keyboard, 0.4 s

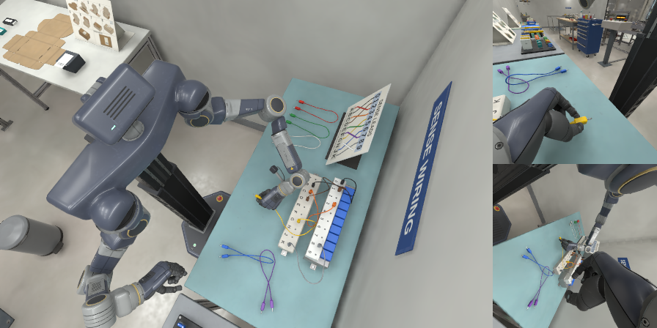R -307 874 39, 55 82 -16, 27 0 96, 14, tips 15 26 124, 15 68 125, 6 43 74, -10 40 66, -22 39 59. L -78 1171 397, -49 81 33, 55 -1 84, 1, tips 16 -34 125, 16 -56 126, 7 -44 64, -10 -42 57, -22 -41 52. Base. Camera 1222, -11 89 44, 99 12 0

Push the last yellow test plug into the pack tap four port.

R> x1 L> d58 r66 w13 k6 q1 l10 x1 thumb -1 3 2 index -1 -3 2 ring -1 0 0 little 0 -1 -1
